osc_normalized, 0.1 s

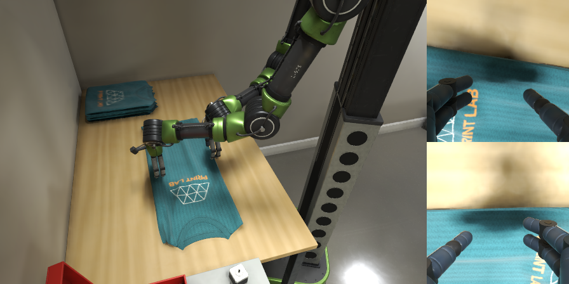R 390 57 896, 0 0 -100, -50 87 0, 63, tips 0 -41 145, 12 39 147, -12 39 147. L 576 194 895, 0 -1 -100, 50 -87 1, 63, tips 0 41 146, 12 -39 147, -12 -39 146. Base. Camera 228 978 1716, 13 -76 -64, -99 -17 1

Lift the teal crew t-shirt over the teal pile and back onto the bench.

[0.000, 0.000, 0.000, 0.000, 0.000, 0.000, 0.00, 0.000, 0.000, 0.000, 0.000, 0.000, 0.000, 0.000, 0.000, 0.000, 0.000, 0.000, 0.000, 0.000, 0.000, 0.000, 0.00, 0.000, 0.000, 0.000, 0.000, 0.000, 0.000, 0.000, 0.000, 0.000, 0.028, 0.039, -0.037]
